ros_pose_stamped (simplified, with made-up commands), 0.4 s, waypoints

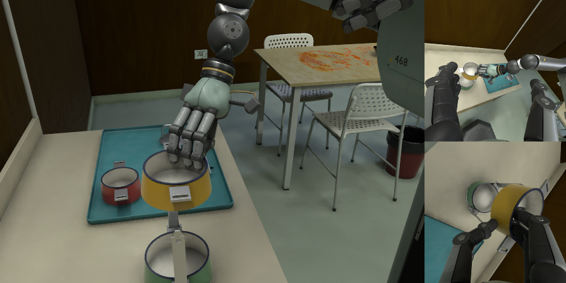R 582 -4 219, 40 41 -82, 55 61 57, 1, tips 0 -4 141, 23 22 146, 0 15 145, -23 26 146. L 413 132 531, 66 -62 -42, -50 -78 37, 126, tips 0 76 145, 23 -74 147, 0 -74 147, -23 -74 147. Base. Camera 700 544 565, -24 -84 -48, -96 27 0
right_pose: {position: {x: 0.5816, y: -0.0045, z: 0.2190}, orientation: {x: 0.345, y: 0.890, z: 0.276, w: 0.117}}
right_gripper: {position: 0.0009}
right_thumb: {thumb_x: 0.0000, thumb_y: -0.0040, thumb_z: 0.1407}
right_index: {index_x: 0.0230, index_y: 0.0220, index_z: 0.1458}
right_middle: {middle_x: 0.0000, middle_y: 0.0146, middle_z: 0.1450}
right_ring: {ring_x: -0.0230, ring_y: 0.0259, ring_z: 0.1458}
left_pose: {position: {x: 0.4127, y: 0.1318, z: 0.5309}, orientation: {x: 0.832, y: -0.139, z: 0.447, w: 0.297}}
left_gripper: {position: 0.1261}
left_thumb: {thumb_x: 0.0000, thumb_y: 0.0758, thumb_z: 0.1449}
left_index: {index_x: 0.0230, index_y: -0.0741, index_z: 0.1465}
left_middle: {middle_x: 0.0000, middle_y: -0.0741, middle_z: 0.1465}
left_ring: {ring_x: -0.0230, ring_y: -0.0741, ring_z: 0.1465}
base: {forward: 0.0000, left: 0.0000, turn_left: 0.000}

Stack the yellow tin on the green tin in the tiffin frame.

right_pose: {position: {x: 0.5890, y: 0.0008, z: 0.1752}, orientation: {x: 0.347, y: 0.888, z: 0.281, w: 0.107}}
right_gripper: {position: 0.0003}
right_thumb: {thumb_x: 0.0000, thumb_y: -0.0006, thumb_z: 0.1387}
right_index: {index_x: 0.0230, index_y: 0.0208, index_z: 0.1454}
right_middle: {middle_x: 0.0000, middle_y: 0.0094, middle_z: 0.1432}
right_ring: {ring_x: -0.0230, ring_y: 0.0244, ring_z: 0.1449}
left_pose: {position: {x: 0.4128, y: 0.1318, z: 0.5308}, orientation: {x: 0.833, y: -0.139, z: 0.446, w: 0.296}}
